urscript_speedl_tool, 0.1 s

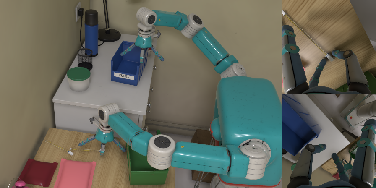R 75 777 1327, 0 100 0, -11 0 -99, 24, tips 0 -18 123, 96 0 109, 0 19 123, -96 0 109. L -77 1056 996, -11 99 -1, -2 1 100, 24, tips 0 19 123, 96 0 108, 0 -19 123, -96 0 108. Camera 1068, 5 59 80, 100 -9 0

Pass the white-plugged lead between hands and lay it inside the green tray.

speedl(in_tool([0.000, 0.000, 0.000, 0.00, 0.00, 0.00]), a=5) # right
rq_move(207) # right
set_thumb([0.000, 0.000, 0.000]) # right
set_index([0.000, 0.000, 0.000]) # right
set_middle([0.000, 0.000, 0.000]) # right
set_ring([0.000, 0.000, 0.000]) # right
speedl(in_tool([-0.002, -0.002, 0.007, 0.00, 0.00, 0.00]), a=5) # left
rq_move(206) # left
set_thumb([0.000, 0.000, 0.000]) # left
set_index([0.000, 0.000, 0.000]) # left
set_middle([0.000, 0.000, 0.000]) # left
set_ring([0.000, 0.000, 0.000]) # left
